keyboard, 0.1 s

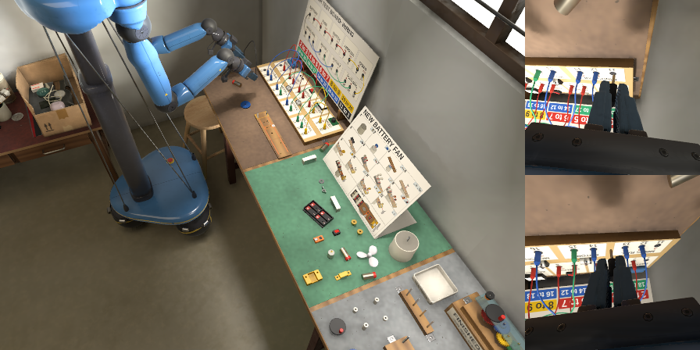R -39 1217 1513, 52 76 38, -59 0 81, 10. L -101 1217 1668, 64 77 6, -9 0 100, 10. Base. Camera 1339, 0 80 61, 100 0 0

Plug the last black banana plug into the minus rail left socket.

R> f1 w2 x10 L> d3 f1 w1 x10
